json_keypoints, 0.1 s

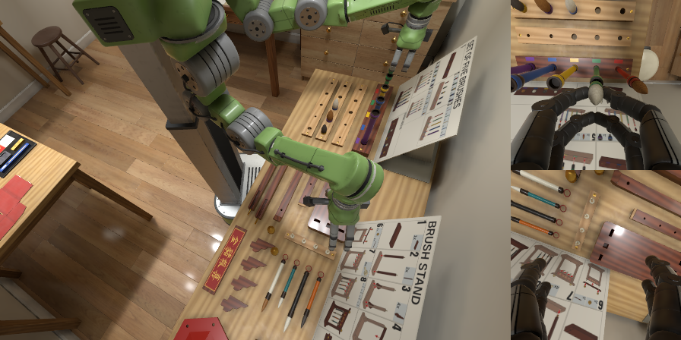R 382 -446 178, 0 0 -100, 0 100 0, 126, tips 18 -74 147, 18 74 147, -18 74 147, -18 -74 147. L 628 89 205, 1 -1 -100, 39 92 0, 12, tips 19 13 146, 18 -14 146, -18 -6 143, -18 3 142. Base. Camera 279 -664 866, -16 47 -87, 99 7 -15
{"right": {"points": [382.6, -446.3, 297.9, 382.4, -519.3, 177.9, 382.5, -373.2, 178.0], "thumb": [18.4, -73.9, 146.7], "index": [18.4, 73.7, 146.7], "middle": [-18.4, 73.7, 146.7], "ring": [-18.4, -73.7, 146.7]}, "left": {"points": [626.7, 90.2, 324.9, 633.9, 103.7, 204.8, 621.5, 74.7, 204.9], "thumb": [18.6, 13.2, 145.7], "index": [18.4, -14.3, 146.0], "middle": [-18.4, -5.7, 142.9], "ring": [-18.4, 3.4, 142.4]}, "base": [0.0, 0.0, 0.000]}

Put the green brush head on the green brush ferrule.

{"right": {"points": [383.3, -446.2, 297.7, 382.9, -519.2, 177.7, 382.9, -373.1, 177.7], "index": [18.4, 73.6, 146.7], "middle": [-18.4, 73.6, 146.7], "ring": [-18.4, -73.6, 146.7]}, "left": {"points": [625.9, 91.4, 311.5, 632.6, 99.2, 191.5, 624.7, 80.8, 191.5], "thumb": [18.6, -20.3, 124.3], "index": [18.4, 32.3, 112.2], "middle": [-18.4, 31.0, 114.1], "ring": [-18.4, -32.5, 113.4]}}
